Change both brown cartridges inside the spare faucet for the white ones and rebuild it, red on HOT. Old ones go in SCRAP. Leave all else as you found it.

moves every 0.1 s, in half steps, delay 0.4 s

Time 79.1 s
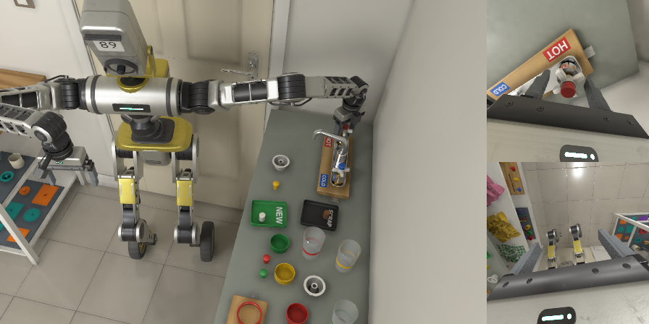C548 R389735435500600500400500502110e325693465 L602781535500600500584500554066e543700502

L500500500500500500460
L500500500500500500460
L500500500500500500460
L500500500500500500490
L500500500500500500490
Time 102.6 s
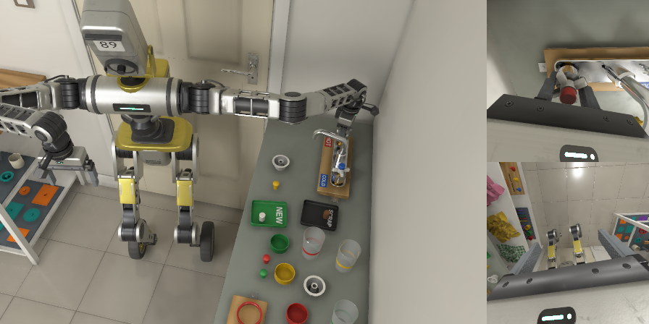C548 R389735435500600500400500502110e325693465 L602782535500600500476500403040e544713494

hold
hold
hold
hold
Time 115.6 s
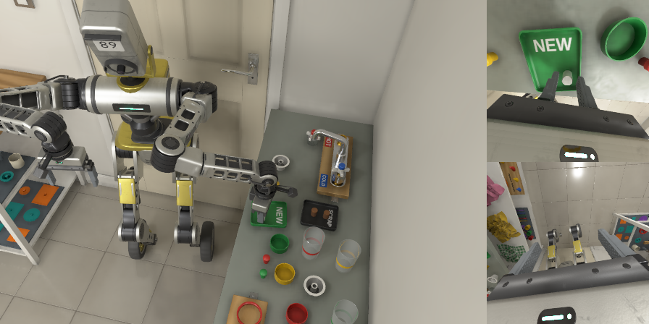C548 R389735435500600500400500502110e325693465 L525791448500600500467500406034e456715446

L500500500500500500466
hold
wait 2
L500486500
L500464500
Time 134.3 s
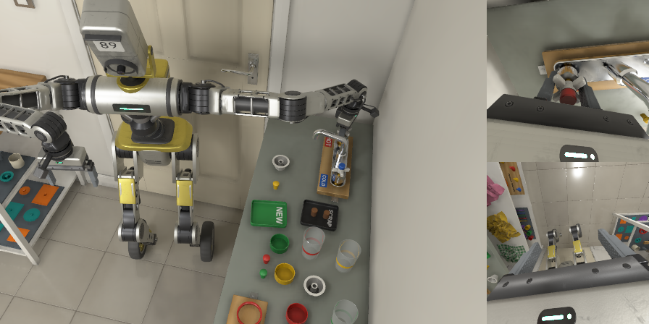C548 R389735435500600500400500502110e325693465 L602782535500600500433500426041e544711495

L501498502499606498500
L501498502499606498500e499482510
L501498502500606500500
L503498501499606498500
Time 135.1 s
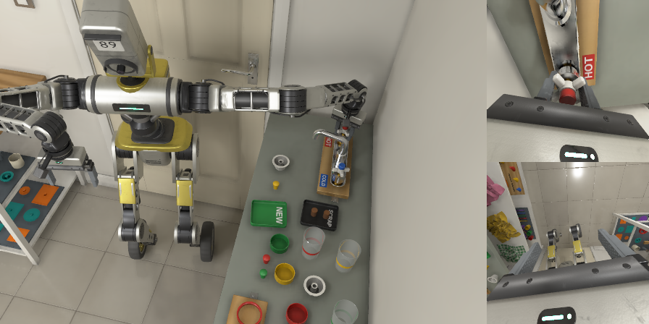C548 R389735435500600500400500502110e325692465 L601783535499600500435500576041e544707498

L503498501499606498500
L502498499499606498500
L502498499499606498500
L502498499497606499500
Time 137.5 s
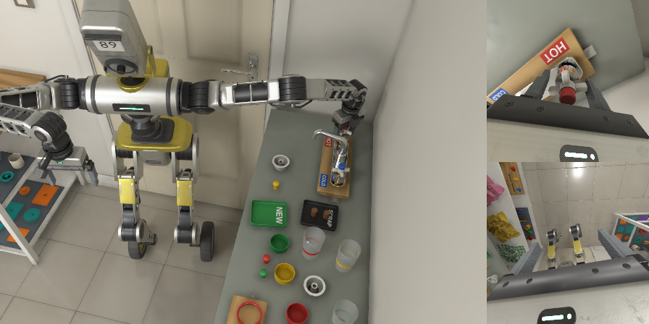C548 R389735435500600500400500502110e325692465 L602782535500600500568500573066e543702501

L500500500500396500500
L500500500500396500500
L500500500500394500500
L500500500500394500500
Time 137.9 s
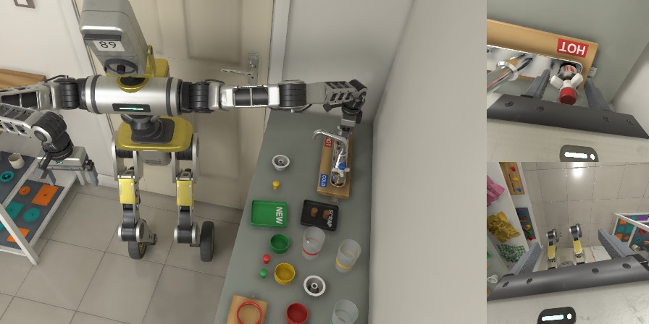C548 R389735435500600500400500502110e325692465 L602782535500600500494500600066e543705499

L500500500500394500500
L500500500500394500500
L500500500500394500500
L498500501500394500500
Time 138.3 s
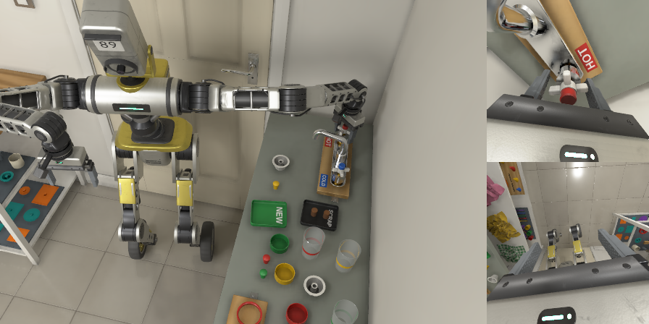C548 R389735435500600500400500502110e325692465 L602782535500600500424500565066e544707497

L500500500498396501500
L500500500498396501500
L500500500500394500500
L500500500500394500500
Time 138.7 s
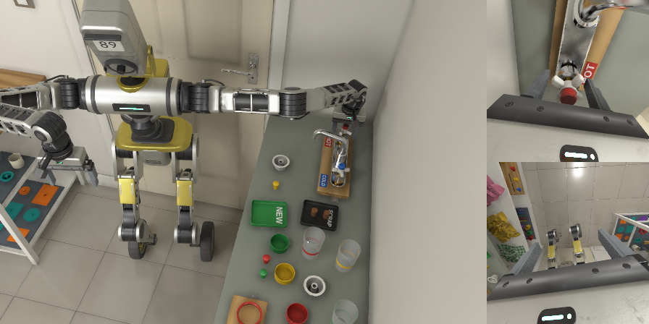C548 R389735435500600500400500502110e325692465 L602782535500600500400500500066e544709496

L500500500500394500500
L500500500500394500500
L500500500500394500500
L500500500500402500500
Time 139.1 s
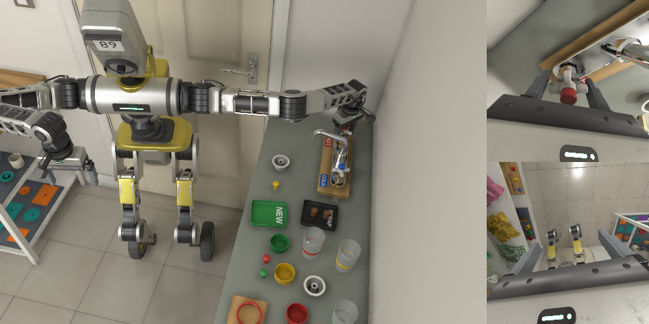C548 R389735435500600500400500502110e325692465 L602782535500600499430500429066e544711495

L500500500500440500500
L500500500500480500500
hold
hold
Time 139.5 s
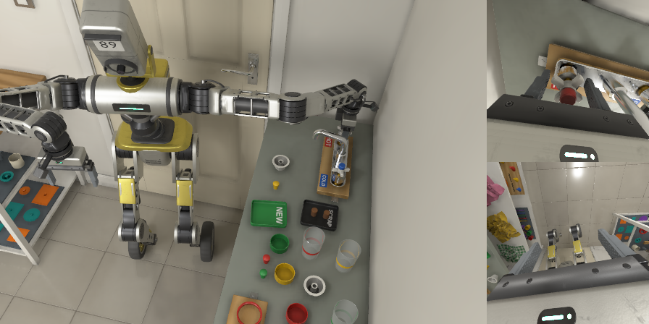C548 R389735435500600500400500502110e325692465 L602782535500600500501500400066e544713494

L500500500500500500460
L500500500500500500460
L500500500500500500460
L500500500500500500490
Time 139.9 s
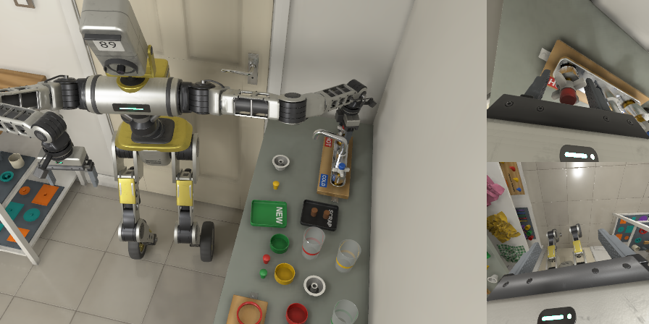C548 R389735435500600500400500502110e325692465 L602782535500600500510500400066e544713494

L500500500500524500490
L500500500500566500490
L500500500500596500500
L500500500500604500500
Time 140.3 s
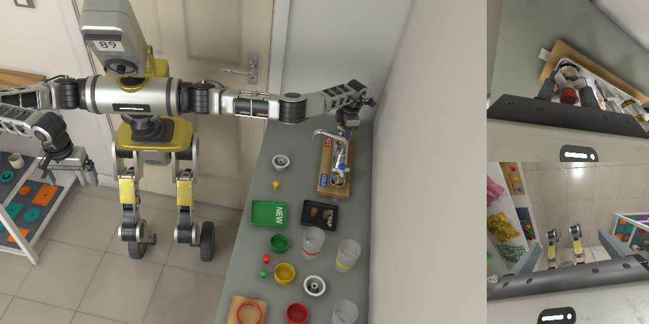C548 R389735435500600500400500502110e325692465 L602782535500600500510500400041e544713494

L500500500500606500500
L500500500500606500500
L500500500500606500500
L500500500500606500500
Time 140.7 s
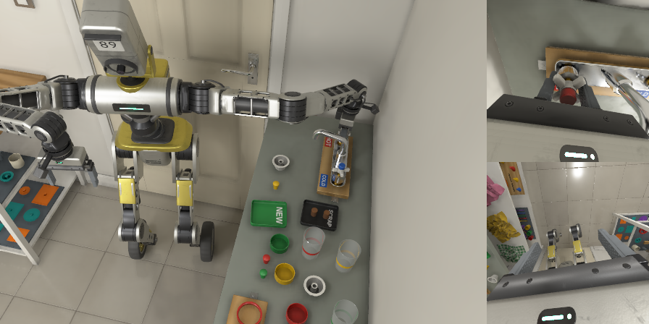C548 R389735435500600500400500502110e325692465 L602782535500600500441500419041e544712495

L500500500500606500500
L501500502500606500500e499486510
L501500502500606500500
L501500502500606500500
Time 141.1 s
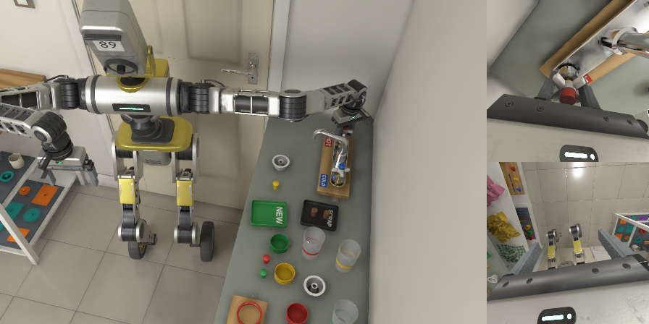C548 R389735435500600500400500502110e325692465 L602782535500600500403500476041e544710496

L503500501500606500500
L503500501500606500500
L503500501500606500500
L503498501500606500500
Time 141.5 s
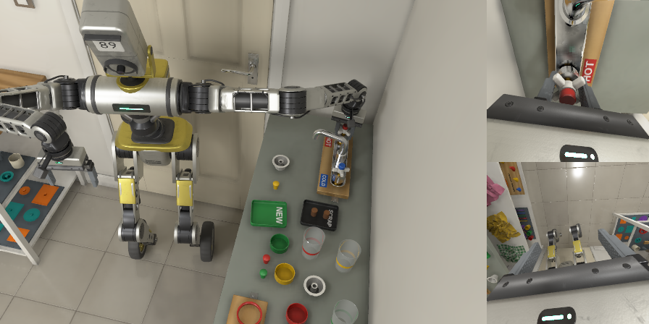C548 R389735435500600500400500502110e325693465 L602782535500600500421500562041e544707497

L503498501499606498500
L503498501499606498500
L503498501499606498500
L502498499499606498500
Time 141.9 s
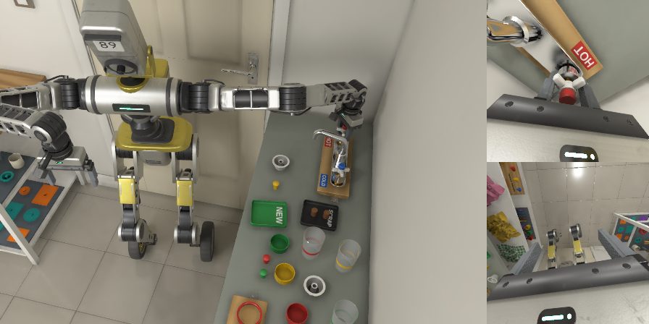C548 R389735435500600500400500502110e325693465 L601782535499600500480500598041e543705499

L502498499499606498500
L502498499499606498500
L502498499499606498500
L502498499500606500500
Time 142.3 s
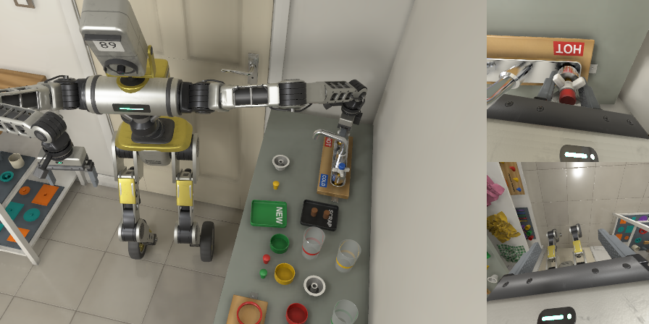C548 R389735435500600500400500502110e325693465 L601783535499600500556500583041e543703500

L502498499500582500500
L502498499500540500500
hold
hold
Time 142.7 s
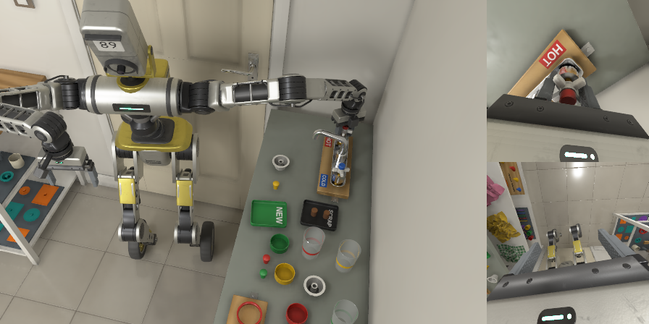C548 R389735435500600500400500502110e325693465 L602783535500600500600500509041e543700503

L502498499498498501525
hold
hold
L497502499500500500500
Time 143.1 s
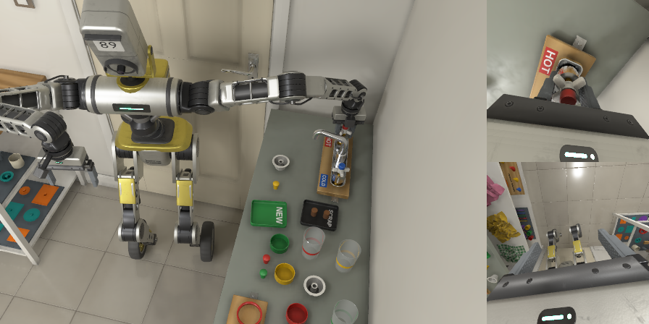C548 R389735435500600500400500502110e325693465 L602783535500600500600500499041e543700504

L498502501500492500500
L500500500500454500500
L500500500500416500500
L500500500500398500500
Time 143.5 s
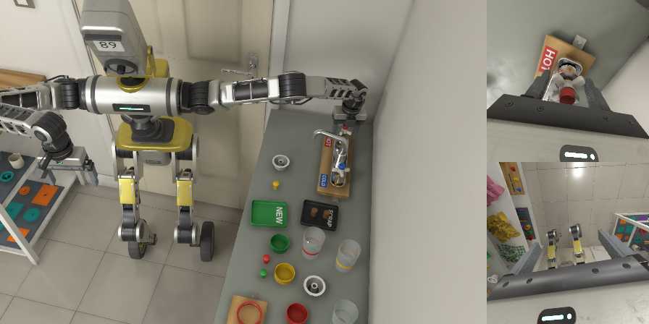C548 R389735435500600500400500502110e325693465 L602782535500600500600500499066e543700504

L500500500500394500500
L500500500500394500500
L500500500500396500500
L500500500500396500500
